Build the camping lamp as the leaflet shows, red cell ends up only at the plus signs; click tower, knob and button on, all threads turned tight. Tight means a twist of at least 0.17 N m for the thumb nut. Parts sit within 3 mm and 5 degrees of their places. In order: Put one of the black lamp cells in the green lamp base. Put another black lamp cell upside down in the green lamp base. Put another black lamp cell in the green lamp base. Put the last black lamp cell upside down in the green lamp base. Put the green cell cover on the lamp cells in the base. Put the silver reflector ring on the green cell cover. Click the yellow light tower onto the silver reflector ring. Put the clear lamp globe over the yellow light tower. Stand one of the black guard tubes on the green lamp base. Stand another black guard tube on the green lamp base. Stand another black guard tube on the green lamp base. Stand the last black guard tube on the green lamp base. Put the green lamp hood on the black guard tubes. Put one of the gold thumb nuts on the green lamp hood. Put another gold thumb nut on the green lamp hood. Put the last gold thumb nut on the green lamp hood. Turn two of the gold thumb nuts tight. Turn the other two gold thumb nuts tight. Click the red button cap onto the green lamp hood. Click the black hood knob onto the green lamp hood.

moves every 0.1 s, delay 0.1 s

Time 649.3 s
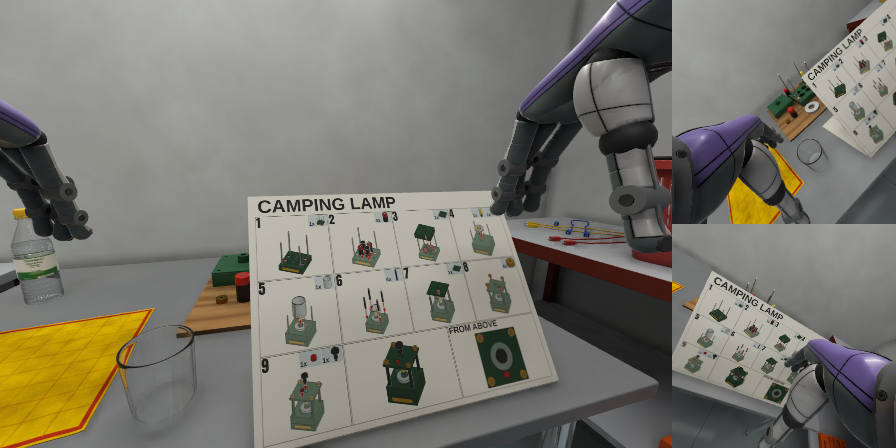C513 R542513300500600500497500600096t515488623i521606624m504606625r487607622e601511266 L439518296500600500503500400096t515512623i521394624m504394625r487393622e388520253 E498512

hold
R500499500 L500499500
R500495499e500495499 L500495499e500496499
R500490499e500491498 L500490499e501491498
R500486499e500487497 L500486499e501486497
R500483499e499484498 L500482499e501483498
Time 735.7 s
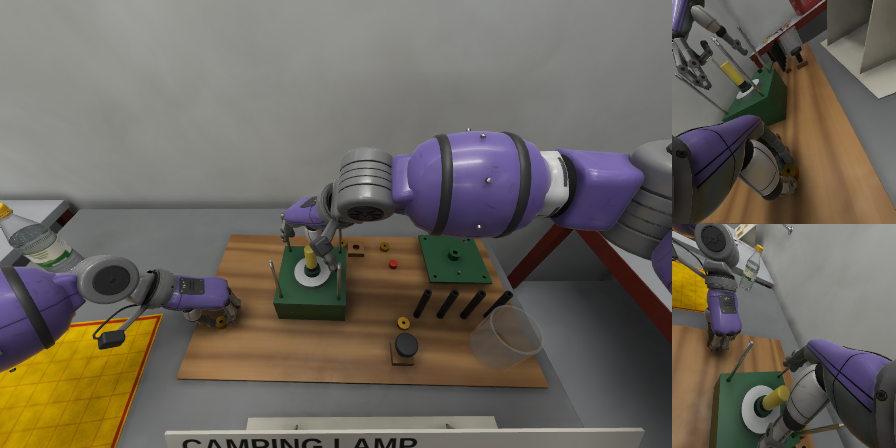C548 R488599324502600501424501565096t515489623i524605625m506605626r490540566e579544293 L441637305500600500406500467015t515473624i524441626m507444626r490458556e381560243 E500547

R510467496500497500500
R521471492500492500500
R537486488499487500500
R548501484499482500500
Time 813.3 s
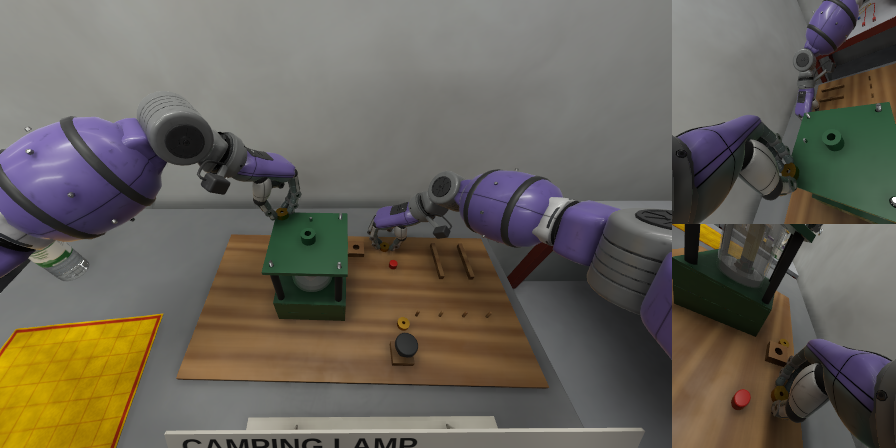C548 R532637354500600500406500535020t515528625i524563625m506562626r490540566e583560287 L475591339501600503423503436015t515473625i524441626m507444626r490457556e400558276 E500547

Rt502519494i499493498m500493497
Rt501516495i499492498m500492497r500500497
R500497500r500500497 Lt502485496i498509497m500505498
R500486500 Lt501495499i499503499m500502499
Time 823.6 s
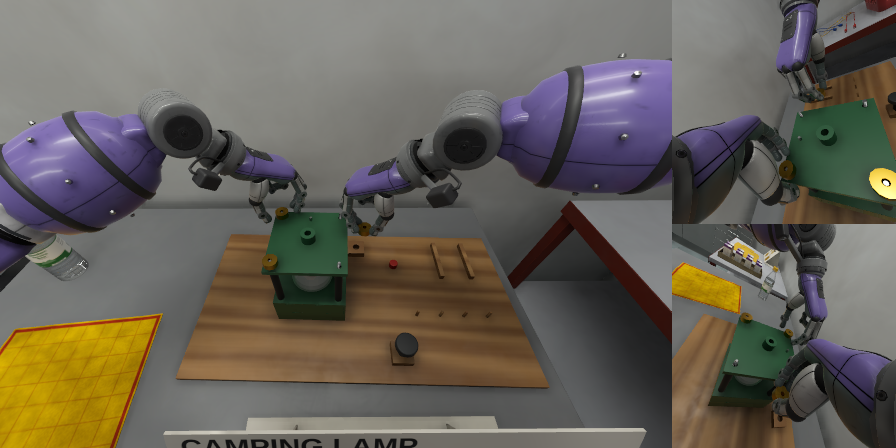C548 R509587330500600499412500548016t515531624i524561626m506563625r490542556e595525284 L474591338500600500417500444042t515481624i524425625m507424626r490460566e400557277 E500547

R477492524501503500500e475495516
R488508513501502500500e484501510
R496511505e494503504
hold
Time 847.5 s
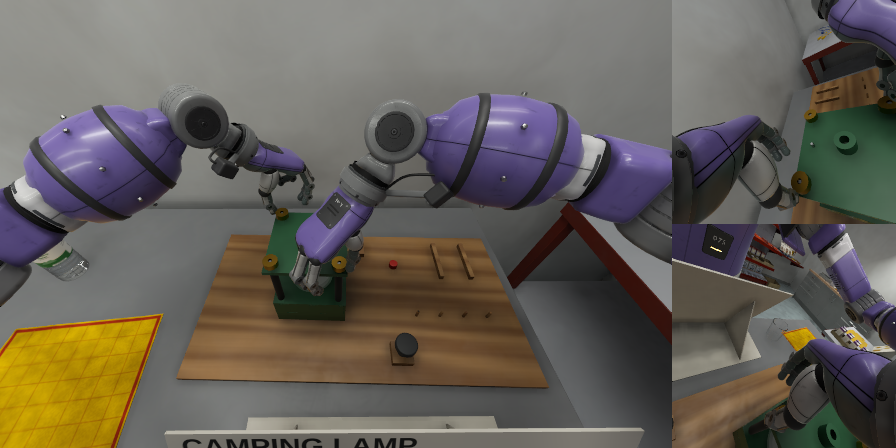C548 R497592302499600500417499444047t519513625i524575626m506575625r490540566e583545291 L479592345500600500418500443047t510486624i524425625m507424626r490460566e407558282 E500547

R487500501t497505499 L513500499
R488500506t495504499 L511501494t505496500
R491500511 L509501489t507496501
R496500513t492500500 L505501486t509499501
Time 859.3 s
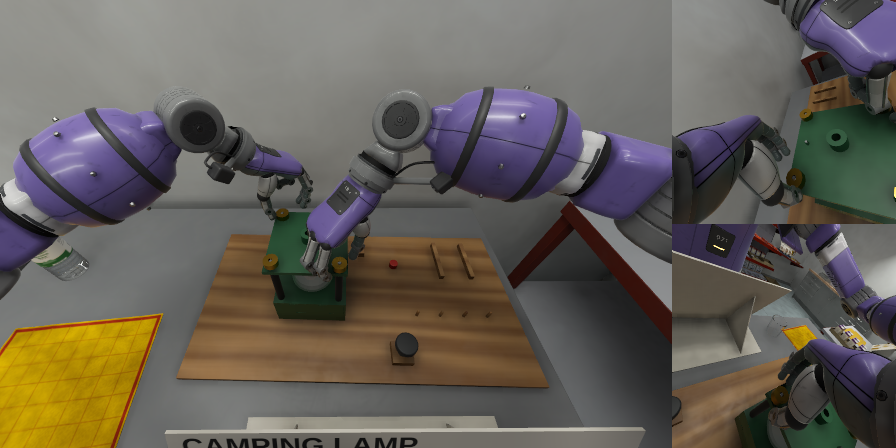C548 R501591309499600500417499444041t515519624i524575626m506575625r490540566e584545291 L477592343500600500418500443048t516487625i524425625m507424626r490460566e405558280 E500547

L511499509t499492499
L514500504t500491499
L515500498t502492499
L513500494t504493500
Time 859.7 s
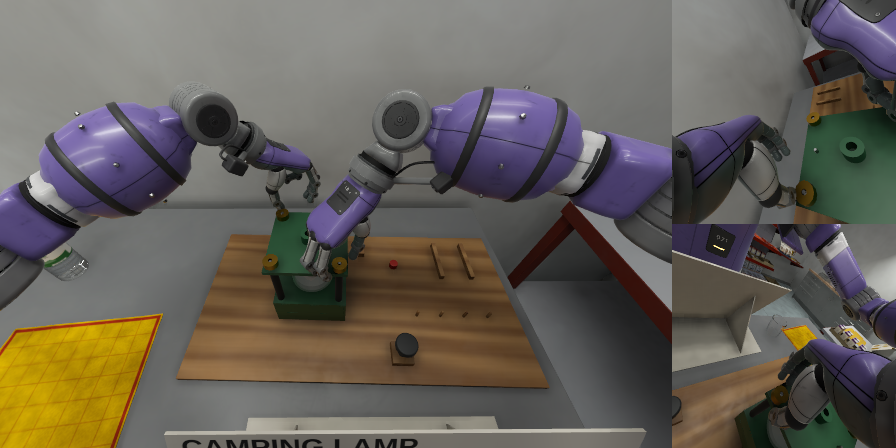C548 R501591309499600500417499444041t515519624i524575626m506575625r490540566e584545290 L482591345500600500418500443039t511478623i524425625m507424626r490460566e409558283 E500547

L509500489t506497500
L504500487t505500501
L498500487t504502501
L494501488t502504501
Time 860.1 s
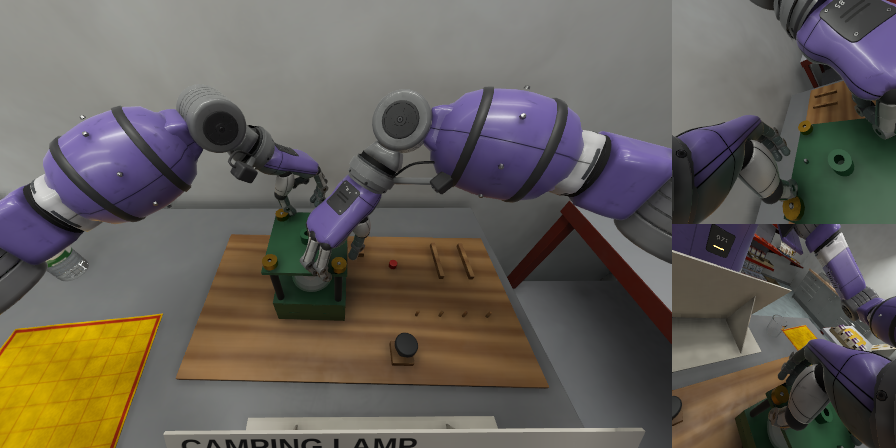C548 R501591309499600500417499444041t515519624i524575626m506575625r490540566e584545290 L484591340500600500418500443035t517474624i524425625m507424626r490460566e407559282 E500547

L490501492t500506501
L487500496t499508501
L486499502t497507500
L487500506t495507500
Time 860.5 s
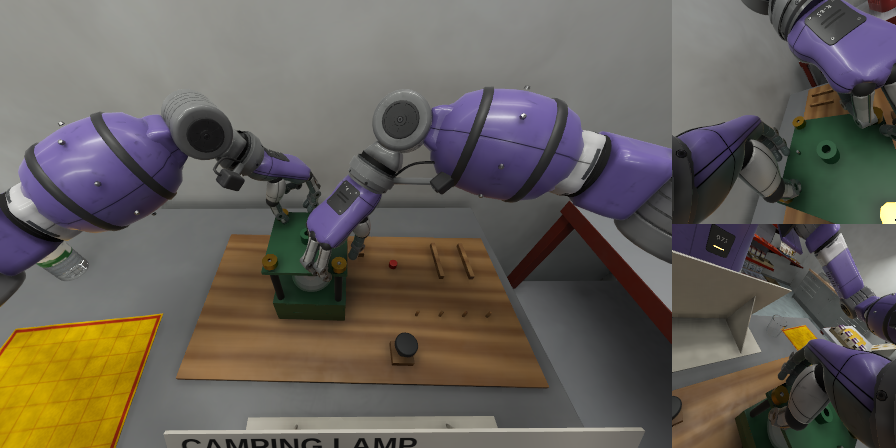C548 R501591309499600500417499444041t515519624i524575626m506575625r490540566e584545291 L480591339500600500418500443040t521480624i524425625m507424626r490460566e404559279 E500547

L486500507t493505500
L486500505t492502500e494495496
L491500497t496499500e493495495
L496500491t500497500
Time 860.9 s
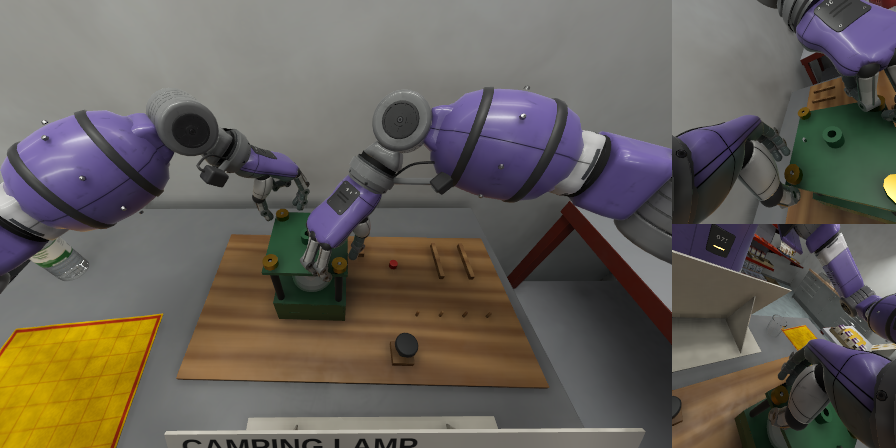C548 R501592309499600500417499444041t515519624i524575626m506575625r490540566e584545290 L475592340500600500418500443046t513485624i524425625m507424626r490460566e401558277 E500547

L499501492
L500500497t502498500
Lt501499500
hold
hold
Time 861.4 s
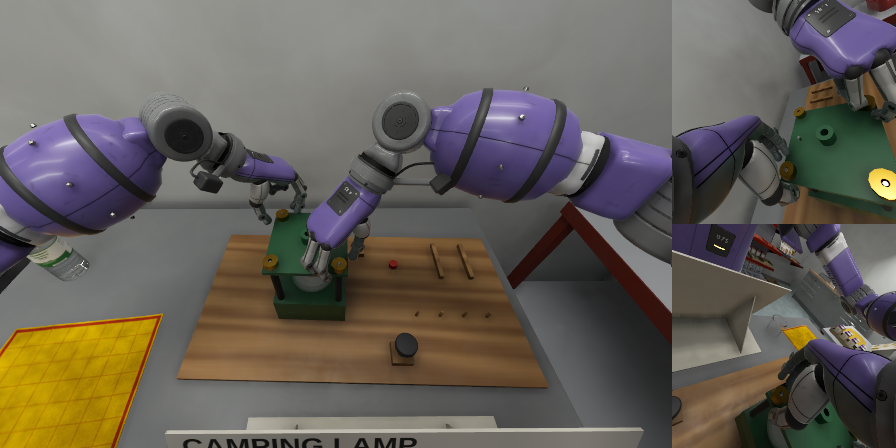C548 R501592309499600500417499444041t515519624i524575626m506575625r490540566e584545291 L474592338500600500418500443043t515482624i524425625m507424626r490460566e400558276 E500547

R500500500500485500500t500504500i500495500m500495500 L500500500500486500500t500495500i500504500m500506500
R500500500500473500500 L500500500500471500500
R499500500500479500500t500504500i500494500m500495500 L500500500500464500500t500495500i500504500m500506500
R500500500500489499500t500503500i500495500m500496500 L500499501500463500500t500496500i500504500m500504500
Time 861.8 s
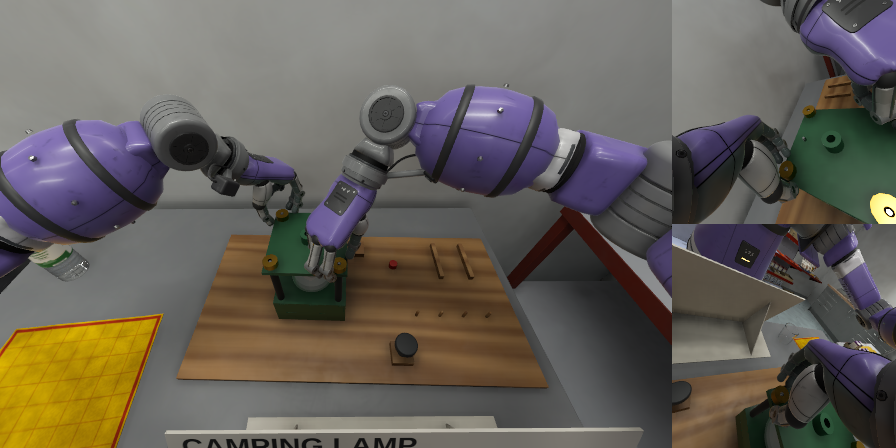C548 R502592309499600500435499424032t515523624i524569626m506570625r490540566e578546293 L474592338500600500446500416032t515477624i524429625m507431626r490460566e400558276 E500547

R501500500500484499500t500503500m500497500 L501499500500463500500t500496500i500504500
R500500500500474500500t500503500 L501500500500467500500t500498499i500501500m500502499
R499500501500479500500t500501500i500498500 L501500500500478500500t501489497i499504499m499506498r500499498
Rt501507499i499495499m500496499r500500499 Lt500498500i499500500m500502500r500499500
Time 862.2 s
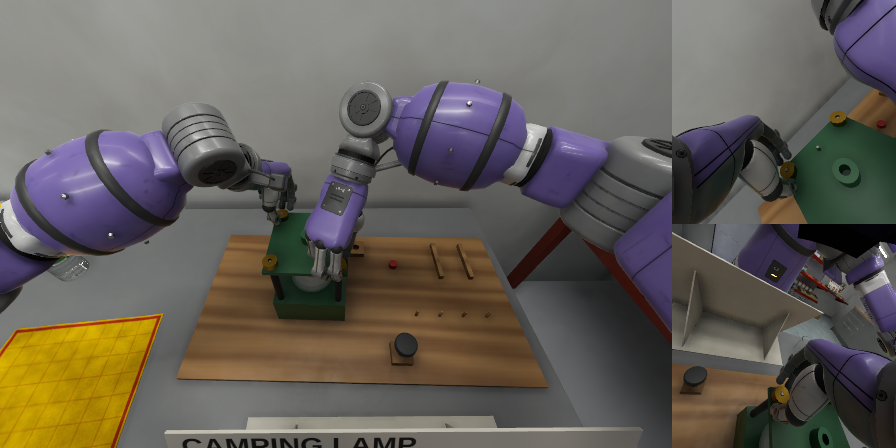C548 R501592309499600500457499410027t515525624i524567626m506567625r490540566e571546296 L474592338500600500481500402024t515472623i524432625m506434625r490460565e405561279 E500547

Rt501500500i500499500m500499500r500500501 Lt501493499i499504499m500504499r500500499
Rt500505499i500498499m500497499r500500499 Lt501487497i499506499m500505498r500500497
Rt500498501i501503500m500502501r500500501 L500501500t500502501i501500501m500497501r500500501
Rt500499501 Lt500504501r500500502
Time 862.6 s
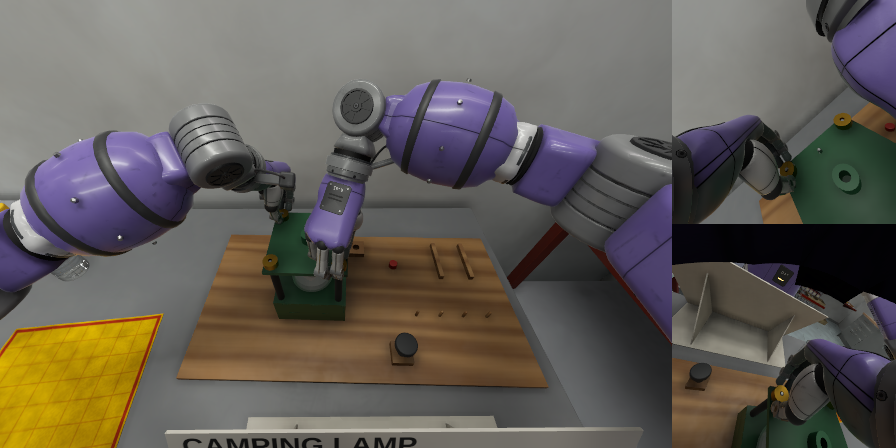C548 R501592309500600500457500410022t515528624i524565625m506565625r490540565e570546296 L474592338500600500482500402019t515470624i523435625m506437624r490459563e405561279 E500547

R500500500500502500500i500500501m500500501e502496500 L500500500500502500500t501491498i500502499m500503499r500500501
R500500500500504500500t501512497i499494499m500494498r500500499 L500500500500504500500t502476492i499510497m499513496r500500497
R500500500500511500500t502525491i498487496m499487495r500500497 L500500500500511500500t504467486i498515495m499517493
R500500500500520500500t500501500i500499500m500499500r500501500 L500500501500520500500t503470488i498513496m499514494r500500497
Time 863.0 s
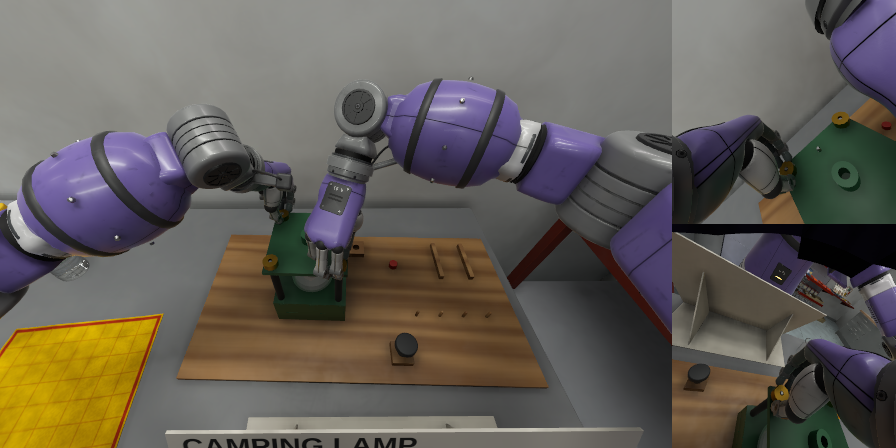C548 R501592309500600500451500413017t515530624i523563625m506562624r490540565e572545295 L474592338500600500475500403016t516468624i524437624m506438624r490459563e404561278 E500547

R500500499500532500500t502511497i499495499m500497499r500500499 L500500501500532500500t502472488r500500497
R500500499500544500500t503523492i498489497m500492497r500501498e538499484 L500500500500543500500t502474490i498510497m500512495
R500500500500550500500t504528489i498487495m499489495r500500497 L500500500500550499500t501476491i499509497m501510496r500500497
R500500500500552501500t504525491i499489496m499491496r500500497 L500500501500552499500t500479492i499508497r500499497
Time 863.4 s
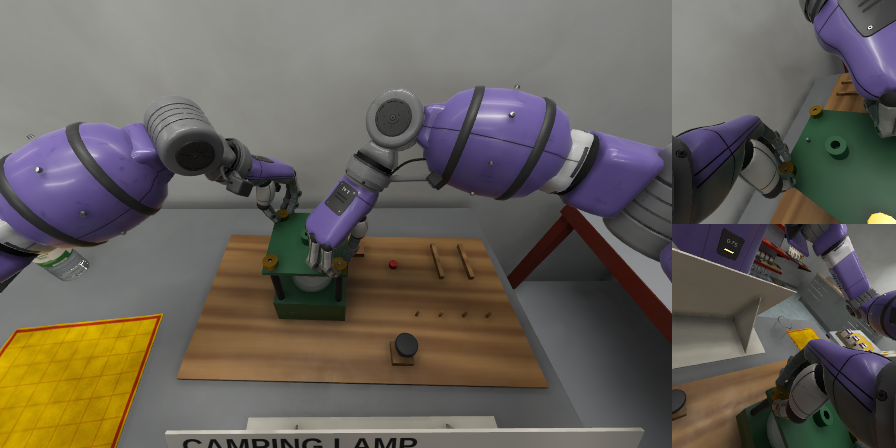C548 R501592309501600500412501453016t514531624i523562625m506561624r490541563e586544290 L474592338499600500427499432015t516468624i523437624m505438625r490459560e400558276 E500547

R500500500500552501500t504523492r500500497e533489481 L501500501500551499500t500482494i499507498m500509497
R500500499500549501500t504522493m500493498 L501500500500548500500t499484495i499506499m500508497r500499498
R500500499500546501500t504520493i498490497r500501497 L501500500500546500500t499485495i499505499m500507497r500499498
R499500499500546501500t504519494i498491498m500494498e507515492 L501500500500546500500t499486495m500506497
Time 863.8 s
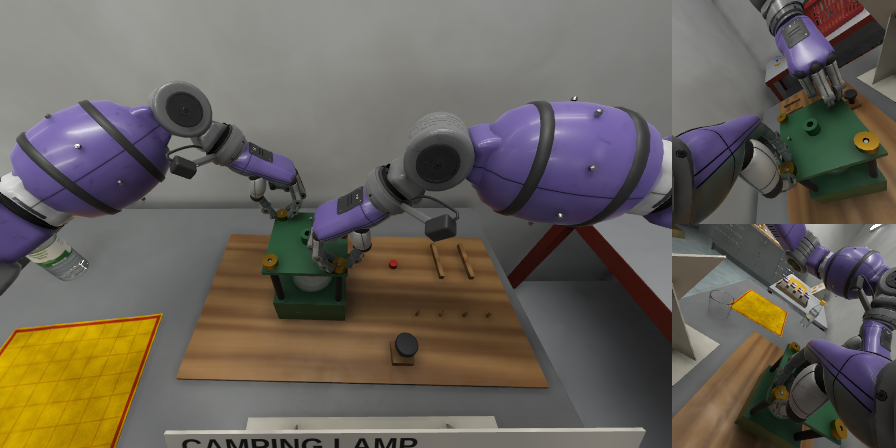C548 R502592309500600500402500522016t514531624i524562625m506561624r490541559e596540283 L474591338500600500400500494016t517469624i524437625m506438625r490458556e407557282 E500547

R499500499500548500500t504516495i498493498m500495498r500501497e498527497 L501500499500548500500t498488496i499504499m500505498r500499499
R499500500500550500500t504514496m500496498 L501500499500549501500t496487496
R499500500500551500500t504513497i499494498r500501498 L500500499500550501500t495485495i499505498m501506498
R499500500500535501500t503512497m500497499 L501500500500534501500t495484494m500507497
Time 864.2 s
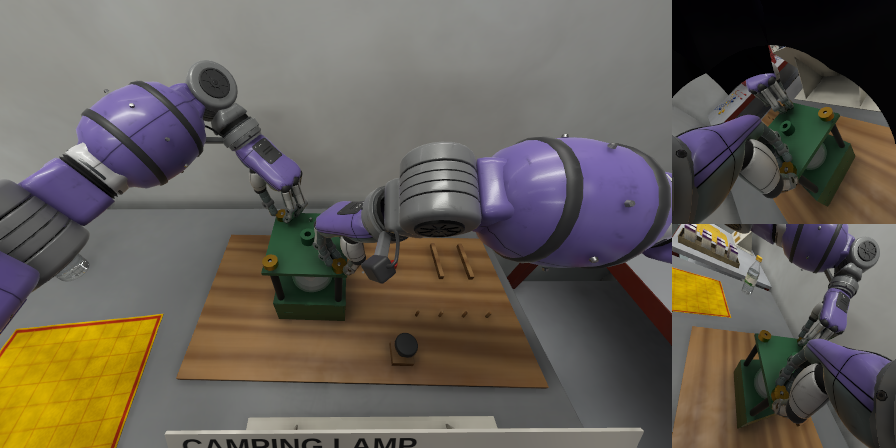C548 R502592309500600500440500580017t514530624i523562625m506562624r490542556e592549285 L474592338501600500420501560016t520468624i523437625m506438625r490457555e423553293 E500547

L501500500500514501500t493484495m500507497
Rt504512497i499495499 Lt492483494i499506498
Lt491481493i499507498m500508497
R500500501500500499500 Lt491482493
Rt504511497m500497499 Lt490482493
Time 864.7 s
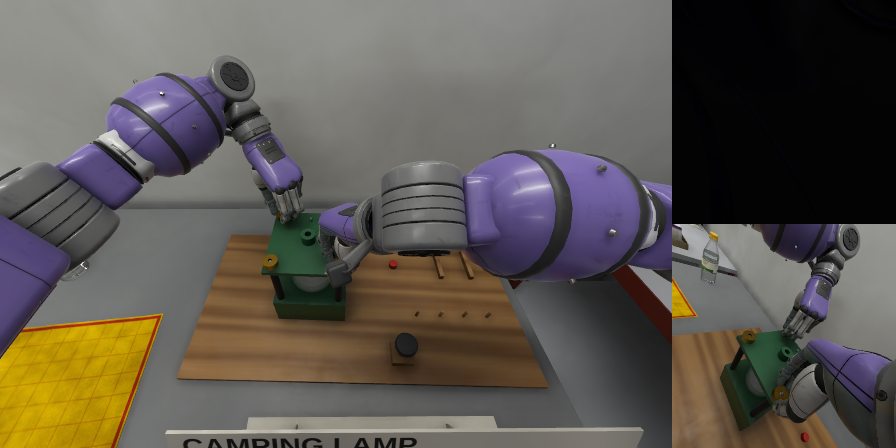C548 R501592309499600500450499587017t514530624i523562626m506562625r490543556e590550286 L474592338501600500428501569015t521468624i523438624m505439625r490457555e426552294 E500547

Ri500496498
Rt504510497m500498499 Lt489483494i500506499
Rt503508498i500497499 Lt494487496i500504499m500506498
R499500500500498500500t501503500i499499500m500499500 Lt496495498i500502499m500502499
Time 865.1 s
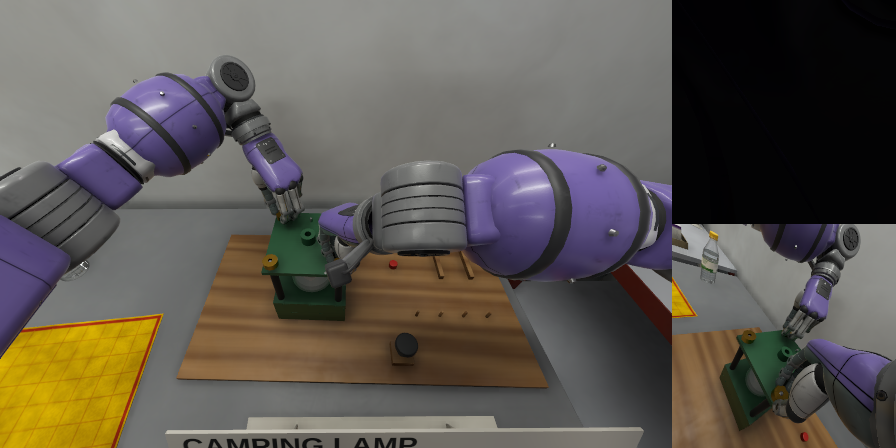C548 R502592309499600500450499587017t514530624i524562625m506562625r490543556e590550286 L474592338501600500428501569015t520468624i524438625m505439625r490457555e426552294 E500547

R499500500500494499500t500499500i499500500m500501500 Lt501500500i499499500m500499500
R500500500500485499500t500499500i500501500 L501500501500497501500t500501500i499498500
R500501500500476499500t500499500i500502500m500502500 L500500501500492501500t499501500i499498500m500498500
R501501500499464500500t500498500i500503500m500503500e516486492 L500501500500479500500t498502500i500497500m500497500e479505491
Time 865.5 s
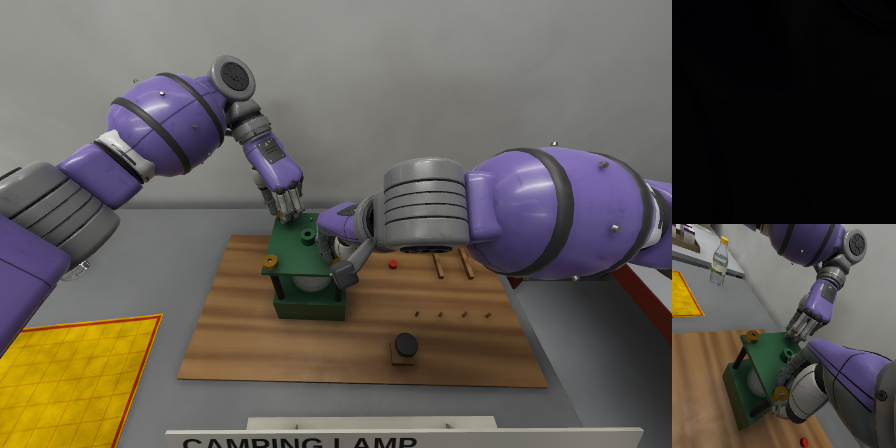C548 R501592309500600500438500578021t514528624i523564625m506563625r490543556e593549284 L475592338500600500426500567018t522470624i523436625m505437625r490457555e425553294 E500547

R501501500499457500500 L500501500500466499500i500498500m500498500
R501500501500453500500t500499500 L499500500499460498500i501500500
R500500501500452500500 L499499500499458498500i500502500
R500500501500451500500 L499500500500457498500
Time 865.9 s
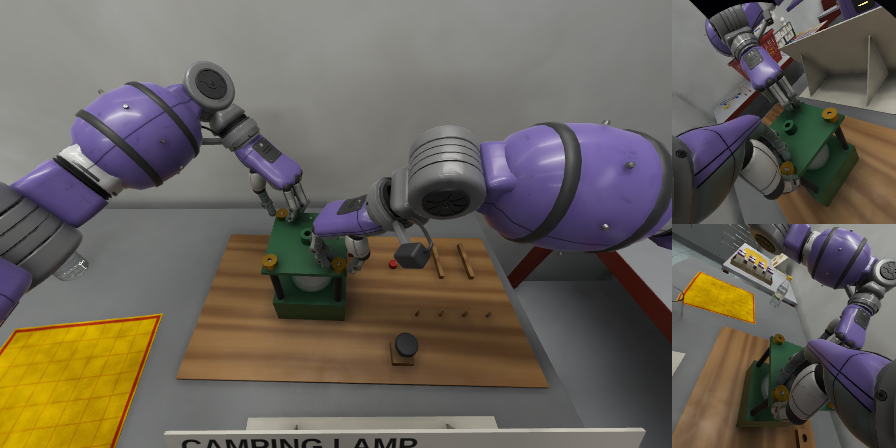C548 R502592309500600500404500528025t514526624i523566625m506566625r490543556e596544283 L475591338502600500403502526022t520472624i523434625m505435625r490457555e412556286 E500547

R500500500500448500500i500501500r500499502 L499502499500455498500e466503473
R500500500499445500500t501500500r500498505 L499502499500456497500
R500500500499443500500e461503522 L500501499501471498500
R500500500500442500500r500499505 Li500499500m500498500r500501502
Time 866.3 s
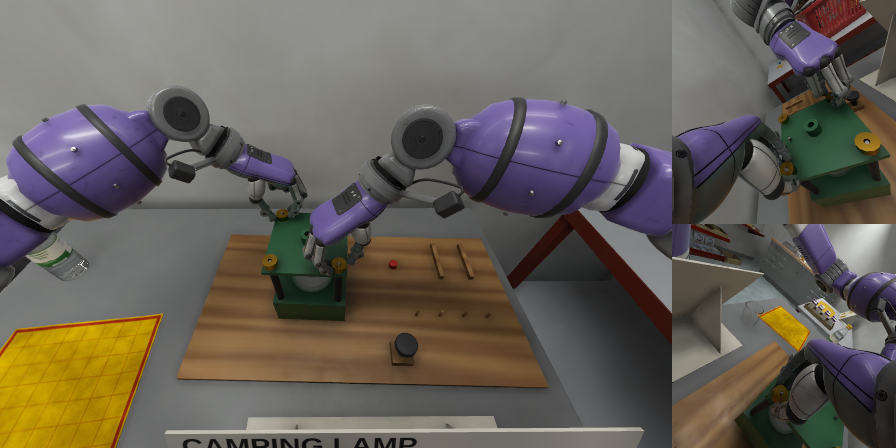C548 R501592309500600500416500446025t514526624i523567625m506566625r490541560e584546290 L475592338504600502407504463022t520472624i523436625m505435625r490457555e401557277 E500547

R500500500500441500500m501501500r500499505e450495522 Lt499501500r500501503
R500500500500444499500e452490518 Lt498501500r500501503
R500500500500465499500i501500500r500500503 L499500500
hold
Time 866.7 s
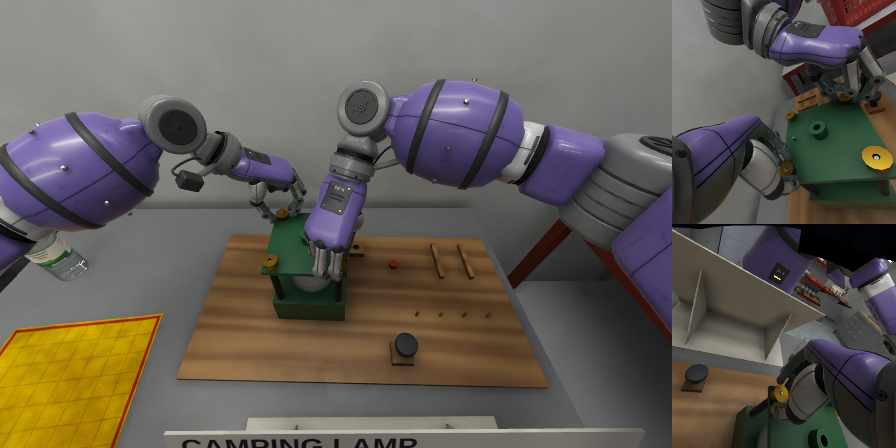C548 R501592309499600500469499405026t515526624i523567625m506567625r490540565e567544297 L475592338504600502408504462024t519473624i523435625m505433625r490458558e400557277 E500547

Lt499500500i500499500m501500500r500501502
R501500500 Lt498501500i501498500m501499500r500501504
Rt500503500i500498500m500498500 Lt497498500i501500500m501502500r500501507
R500500500500503499500t500505500i500495500m500496500 Lt498496500i500504500m500504500
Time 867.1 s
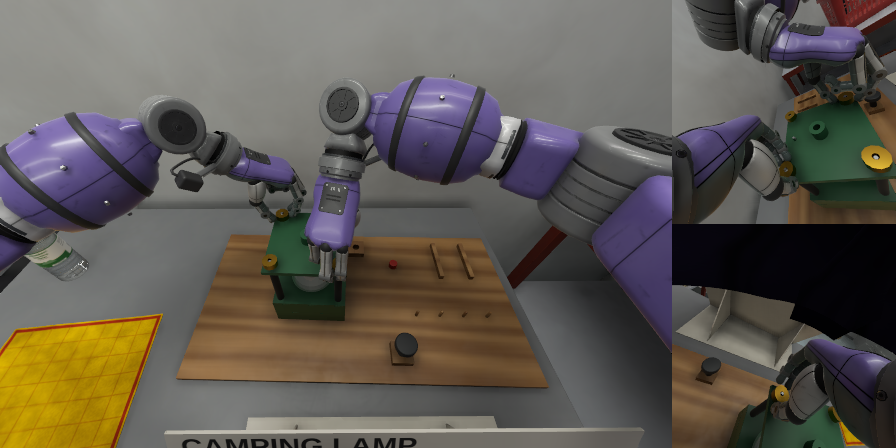C548 R501592309499600500473499404026t515526624i524567625m507567625r490540566e566544297 L474592338504600502408504462025t517473624i524434625m506433625r490459562e400557277 E500547

R500500500500507500500m500496500 Li500508500
R500500500500516500500t501504499i499499500m500499500 Lt499499500i500503500m500504500
R500500499500525500500t502511497i499498499m499497499r500500498 L500501500t500495499i499500500m500502499
R500501499500539500500t503517494i499494498m499494497r500500497e535500488 Lt501482495i499505498m500507497r500500498
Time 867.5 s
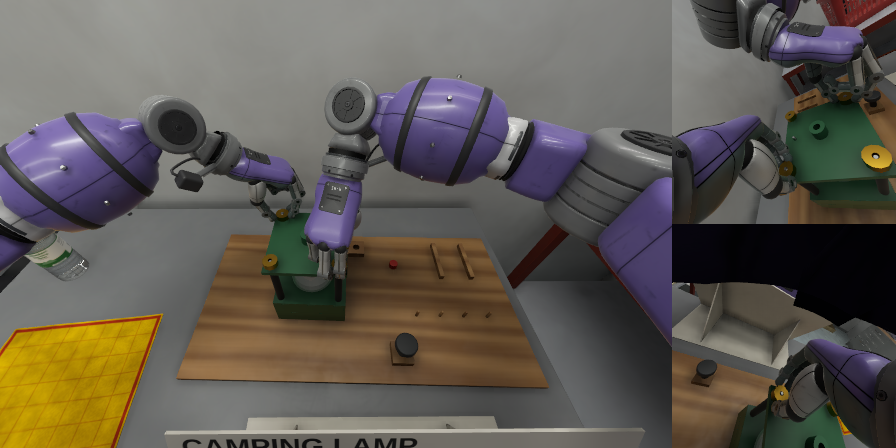C548 R501592309500600500458500409020t514529625i524564625m507564625r490540566e572545295 L474592338504600502408504462019t515471624i524438625m506437625r490460566e400557277 E500547

R500501499500551500500t502517495i499494498 Lt503471489i498512496m500512495r500500497
R500500499500557500500t502518494i499494498m500494497r500500497 Lt503468486i498514495m499514494r500500497
R500500499500557501500t503518494i499493498m500493497r500500497e542493478 L500501500500501500500t503468486i498515494m499516493r500500497
R500500500500554501500t505520493i499491497m500491497 L500501500500508500500r500500497
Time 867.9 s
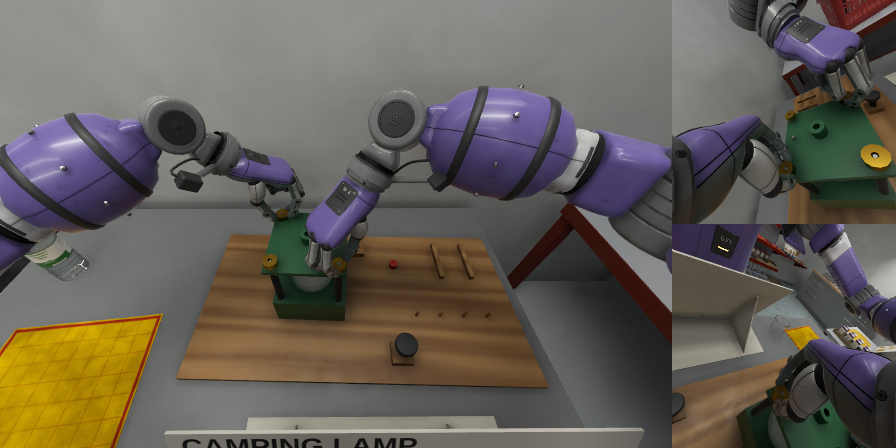C548 R501592309501600500409501459016t513531624i524562625m506563624r490540562e589543288 L474592338504600502408504462015t516468624i524438625m506437625r490460563e400558277 E500547

R500499500500549501500r500500497 L501500500500516500500r500500497
R499500500500546501500 L501500500500520500500r500500497
R499500499500544500500e507510493 L501500500500520500500
R499500499500547500500t506518494i498493498m500493497r500501498e498530496 L500500499500521500500t500469486i497515495m500514494r500499497
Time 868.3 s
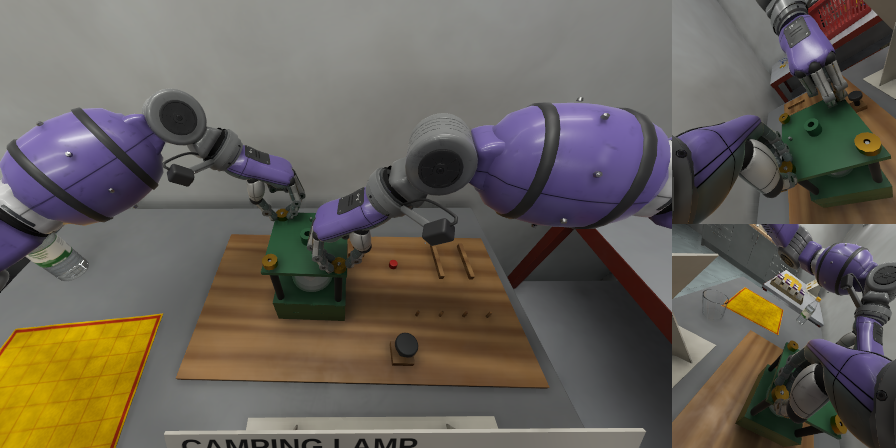C548 R502592309501600500406501535015t512532623i525562624m506562625r490540558e596542283 L474592338504600501401504486014t519468624i524438624m506439624r490460559e404558280 E500547

R499500500500552500500t506517495e488535502 L500500499500523500500
R499499500501552501500t507516495i498494498m500493497 L500501499500525500500
R499499501501536501500t507515496m500493497r500501499 L500501499499526500500t498469486r500499499
R500499501501515500500t508514496i498495498m500494497 L500501498499525501500
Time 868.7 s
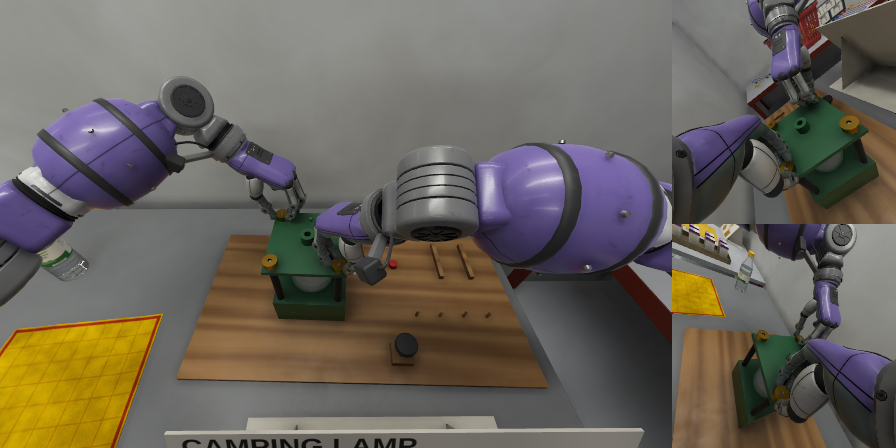C548 R501592309499600500443500582015t511532623i525561624m506563625r490541557e591552284 L474592338505600500401505515015t520468624i524438625m506439625r490459557e411557285 E500547

Rm500494498r500501499 L500501498500516501500t496470487m499513494r499499499
Rt509514496m500495498r500501499 L500501498500507501500
Rt508515496 Lt495471487i498515494m500512494
L500501498
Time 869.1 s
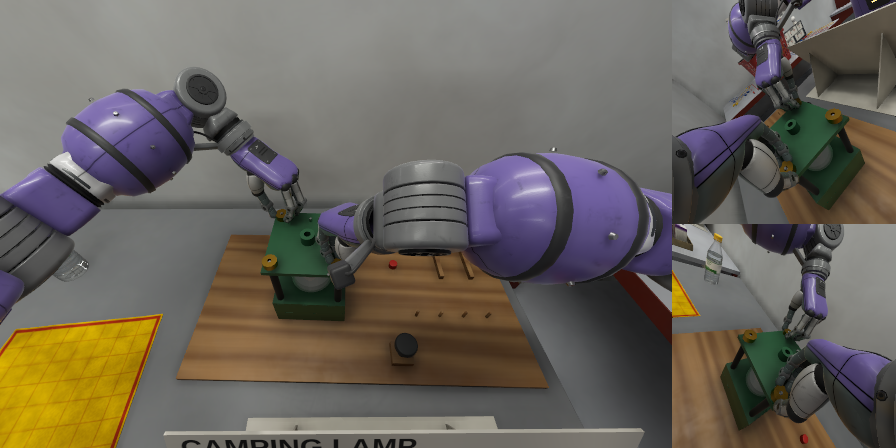C548 R502592309499600500448499586016t513531624i524563625m506561624r490543556e590552285 L474592338505600499406505533014t520468624i523438625m505439625r489457556e415556288 E500547

hold
Lt494470487
hold
hold
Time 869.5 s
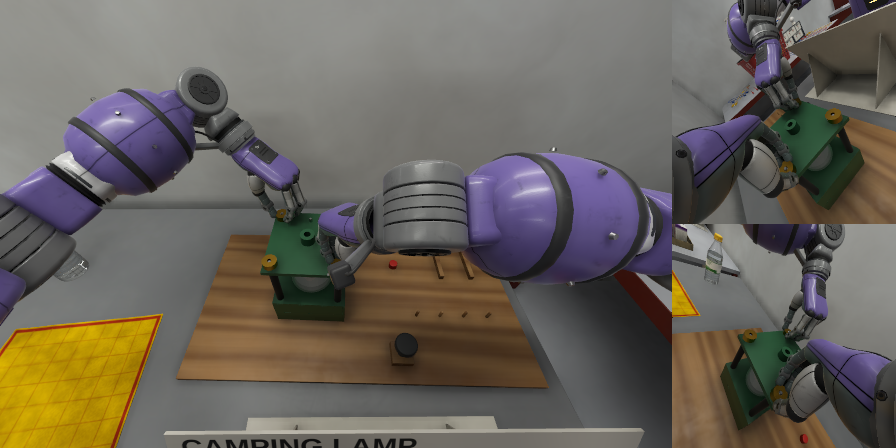C548 R502592309499600500448499586016t513531624i524563625m506561624r490543555e590552285 L474592338504600499406504533015t519468624i524438625m507439625r489457556e415556288 E500547

hold
hold
hold
hold
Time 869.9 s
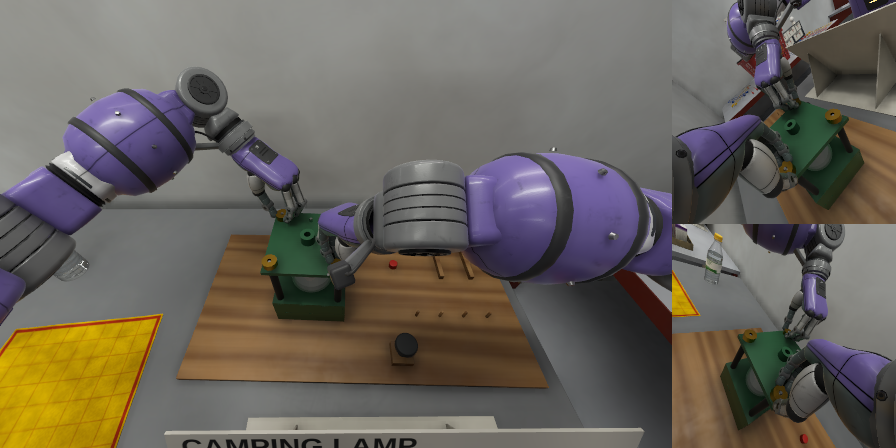C548 R502592309499600500448499586016t513531624i524563625m506561624r490543555e590552285 L474592338504600499406504533015t518468624i524439625m507439625r489457556e415556288 E500547

hold
Rt507514496i498493498m499497499 Lt498471488i498513496
Rt503507498i499497499m500498499 L500500499t497486495i499506498m499506497
R499500500t500499500i501500500m501500500 L500500499500499500500t501500500i499500500m500501500
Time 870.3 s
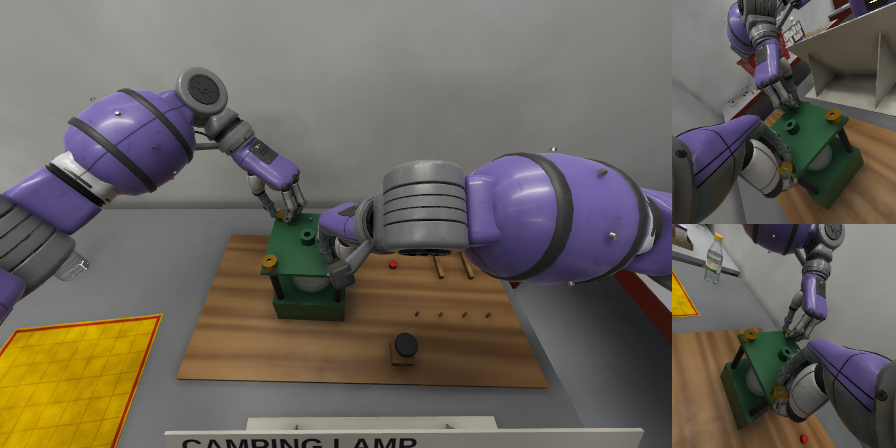C548 R502592309499600500448499586016t513531624i524563625m506561624r490543555e590552285 L474592338504600499406504533015t518468624i524439625m507438625r489457556e415556288 E500547

R499500500500496500500i501501500m501501500 L500499499500496500500t500501500i500499500m500499500
R499500500500489500500t501499500i500502500m500502500 L500499500500491500500t500501500i500498500m501498500
R500501499500472500500t501499500i500503500m500503500 L500499500500479500500t500501500i500498500m500498500
R500501499500456500500t501498500i500503500m500503500e520485489 L500499501500469500500t500502500i500497500m500497500e474502482
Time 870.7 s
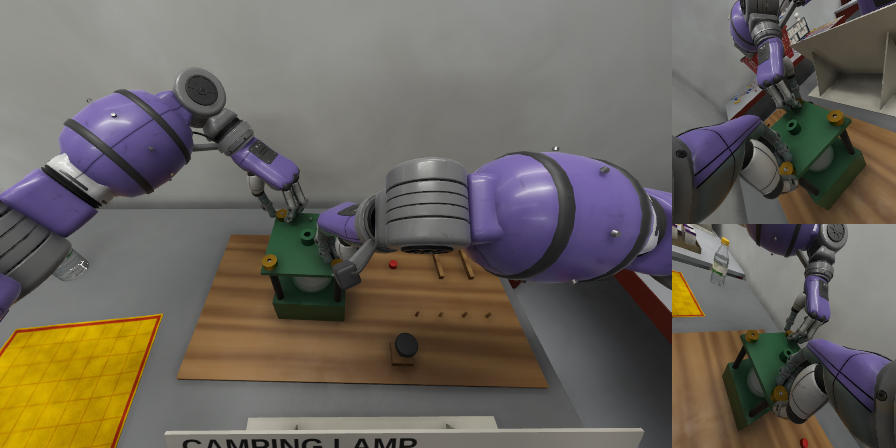C548 R501592309499600501439499579021t513528624i524565625m507563624r490543555e593551283 L474592338504600499403504524020t518471624i524437625m507436625r489457556e411557285 E500547

R501500500501449501500i500501500 L499499500500465500500t500503500m500497500
R501500501500452502500i500499500 L500501500500467499500i500499500r500500501
R501500501500452503500t500499500i499500500m500501500r500498504 L500501500500474499500t499502500i500499500r500502504
R500501501500452503500t501499500m500502501r500499505 L500501500500486499500t498501500i500499500r501502506
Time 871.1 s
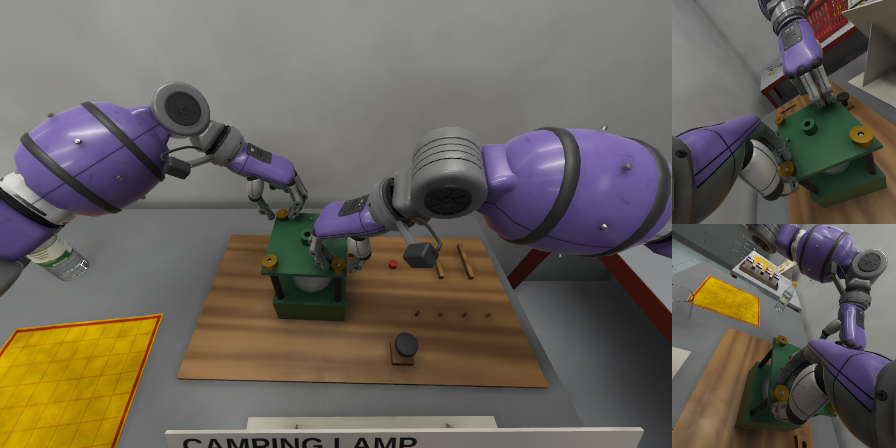C548 R502592309498600501403498522024t514527624i524566625m507565624r490543556e596547282 L474592338504600501403504477026t518474624i524434625m507433625r489458556e402557278 E500547

R500501501500454502500i500501501r500499505 L500500500t498500500i500498500r501502506
R500501500499470501500r500499505 Lr500501506
R499500500i500501500r500499504 Lm500499500r500500504
R500500500500498500500r500499504
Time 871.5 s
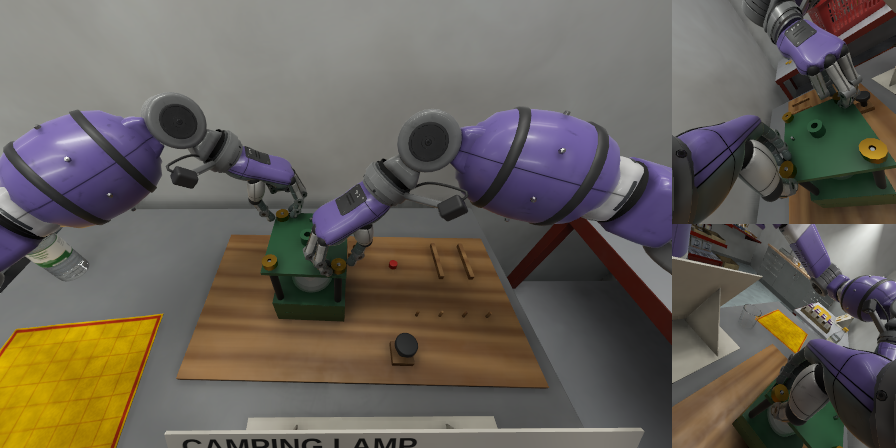C548 R501592309495600498405495470026t514526624i524567625m507567625r490541563e590550286 L474592338504600501405505470027t516474624i524432625m507433625r490460565e402558278 E500547

Ri500501500
Lr500500501
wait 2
R500501499t501505500i500495500m499495500 Lt499495500i500504500m499505500
L500500499i500510500
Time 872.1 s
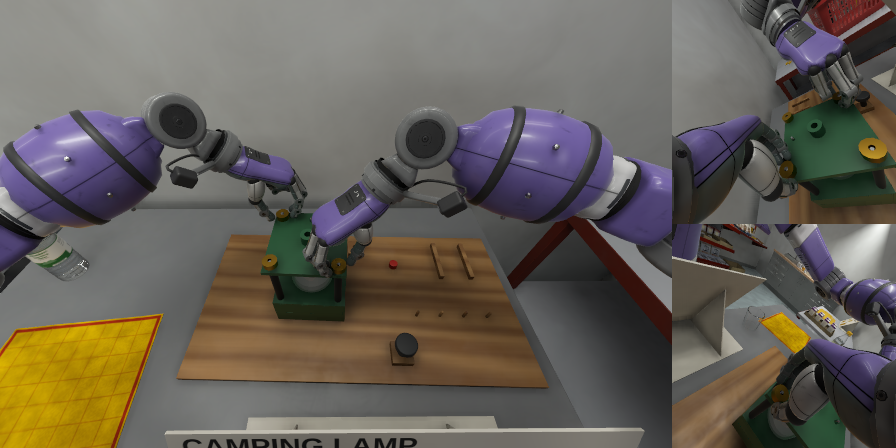C548 R501592309496600499405495470026t514526624i524568625m507567625r490540565e590550286 L474592338504600502405505470027t516474624i524432625m507432625r490460566e401558278 E500547

Ri500495500m500495500 L500501499t500495500i500506500m500505500
Rt500499500i500494500m500495500 Lt500501500i500502500m500505500
R500502500i500494500m500501500 Li499499500m500505500
Rt501513496i499495498m500495497r500500499 Lt501487497i498507498m500504498r500500499
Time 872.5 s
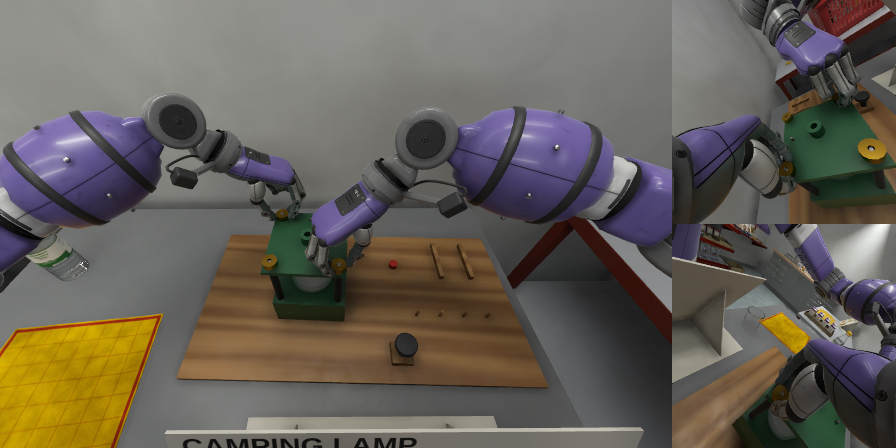C548 R501592309495600499405495470020t515527625i524562626m506562626r490540565e590550286 L475592338505600502405505470020t514472625i524437626m506438626r490460566e401558278 E500547

Rt503527491i498491496m499490495r500500497 Lt503475492i498513496m499510495r500500497
R501502500500502499500t504535486i497486494m499485493 L499502500500501500500t504466486i497518494m499515492
R500502500500510500500t504533486r500500497e507495497 L500501500500509500500t504471488i498516494m499513493r500500497
R499502500500519500500i498485494m500484493r500500497 L500501500500516500500t504474490i498515495m500512495r500500497
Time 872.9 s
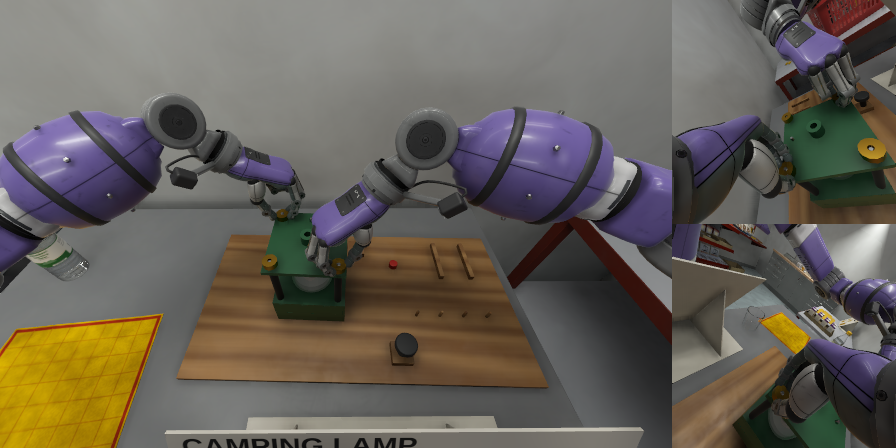C548 R501592309496600499404495472016t515531624i524561625m506562625r490540563e591549285 L474592338505600502404505472015t514469624i523438625m506439625r490460563e402558278 E500547

R499502501500525500500 L500501500500521501500t504471488i498517494m500513494
R499501501500526500500r500500497 L500501500500521501500t504469486i496517493m500514493r500500497
R500501501500526500500i497488496 L500501499500521500500t502470487m500514493
R500502502500527500500i497489496r500501497 L500501499500522500500t500473489i497515494m500512494r500499497
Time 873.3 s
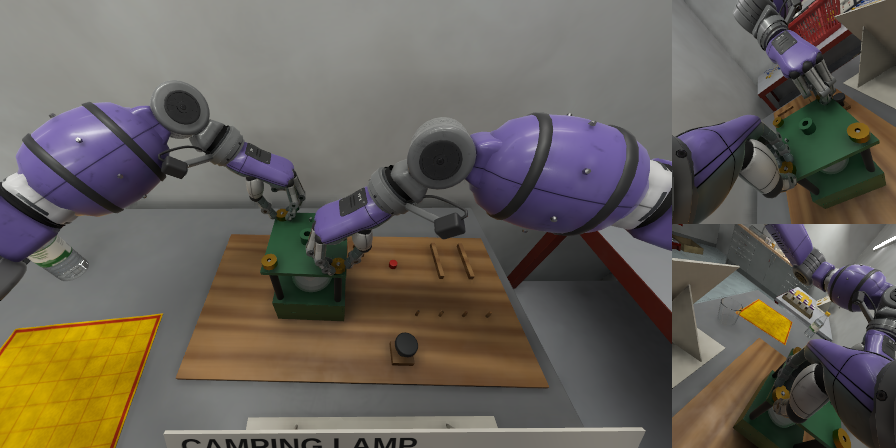C548 R501592308495600500401495510014t511531624i525558624m508563625r490540559e596547282 L474592338505600501400505503014t518468624i524438625m505440625r490460559e407558282 E500547

R500502502500526500500t509528489i497491497m498484493 L500501498499523501500t498473489i498517494m501512494e517494514
R501501503500525500500t511528489i497492497m498486494 L500501498499521501500r500499498
R501501503500516500500t512527490r500501499 L500501497499514501500t495473489m501511495r500499498
R501501503501508500500t513526490m498485494
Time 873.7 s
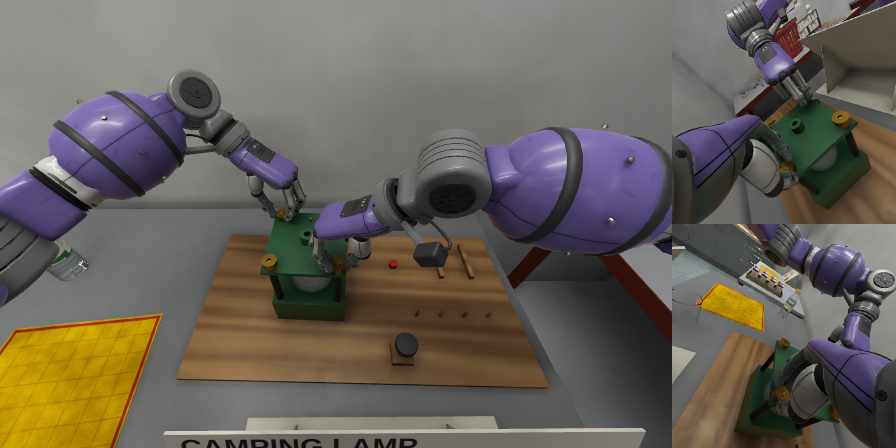C548 R501592308495600501408495538014t510532624i525559625m507563625r490541557e598547280 L474592338505600499404505527013t520468624i525439625m505441624r490459557e413556287 E500547

Lt493474489i496516494m501510495r500499499
Lt493475490
L500501497500501500500
Lt492476491i497515495m502509496r500499500
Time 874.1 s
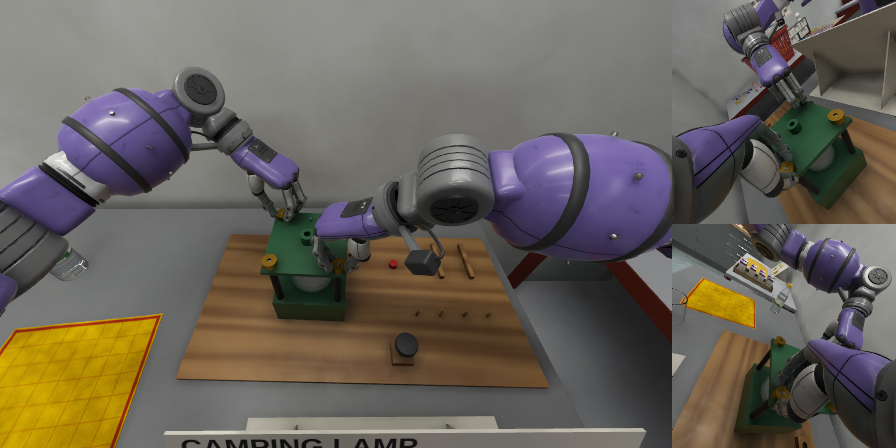C548 R501592308495600502409495541014t512531624i524559625m506562625r490542556e598547280 L474592338505600499404505529013t519468624i524439625m504441625r490457556e413556287 E500547

Rt511526490m499487494r500501499
hold
Lt493476491i497514495m501508496
Rt511526490i497490496 Lt493477491i497513495
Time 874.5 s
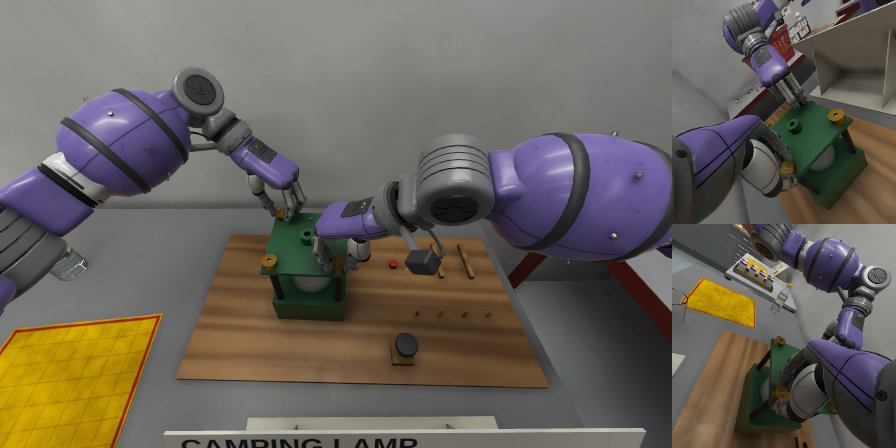C548 R501592308495600502409495541014t513531624i524560625m505561625r490543555e598547280 L474592338505600500404505529014t517469624i525439626m505440625r490457556e413556287 E500547

Rt508520493i498492497m501491496 Lt495483494i498510497m500506497
Rt503507498i499497499m500497499 Lt499494498i499503499m500502499
R500501502500500499500t499500500i500501500m500501500 L500501498499501501500t501501500i500499500m501500500
R500500501500497499500t499499500m499501500 L500500499499497501500t501501500m501499500
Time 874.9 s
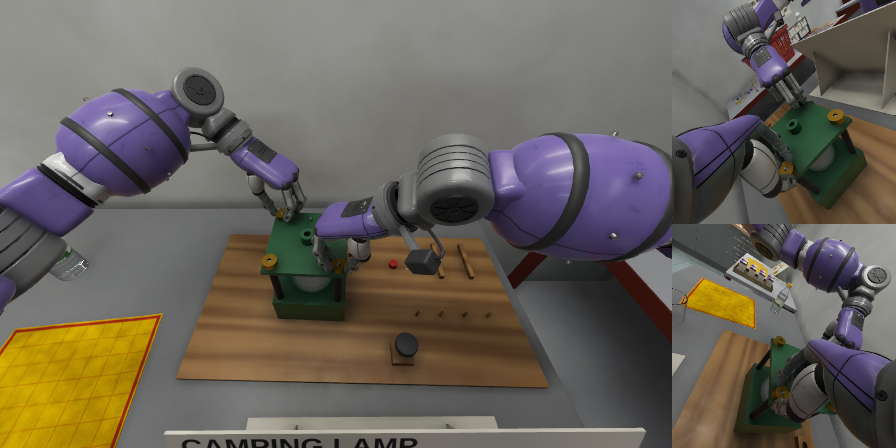C548 R501592309496600502409495541016t513530624i525560625m505562625r490543555e598547280 L474592338505600499404505529016t516470624i524438626m505439625r490457556e413556287 E500547

R500500501500491500500t500499500i500502500m500502500 L500500499499492500500t501501500i500498500m500498500
R500500501500479500500t500498500i500502500m500502500 L500499499500480500500t501502500i500497500m500498500
R500499501500467500500t500496500i500505500m500505500r500499502 L500499500500469500500t501505500i500494500m500495500r500501502
R500500500500461500500t501496500i499506500m501505500r500499505 L500500500500463500500t500504500m501494500r500501505
